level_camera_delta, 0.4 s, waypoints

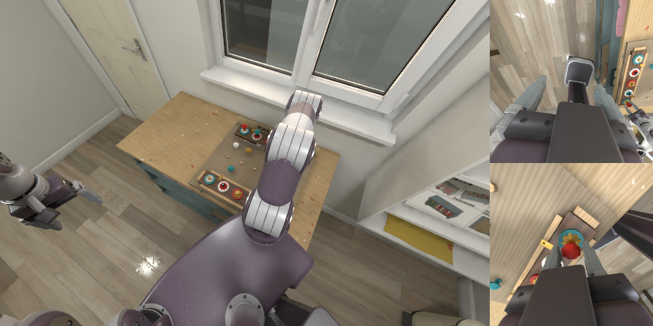R 113 813 279, 0 100 0, 28 0 -96, 44. L -452 488 158, 0 100 0, 73 0 68, 94. Base. Head -43 57. Camera 901, 0 84 54, 100 0 0

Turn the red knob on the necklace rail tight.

R500500500500395500500 L500500500
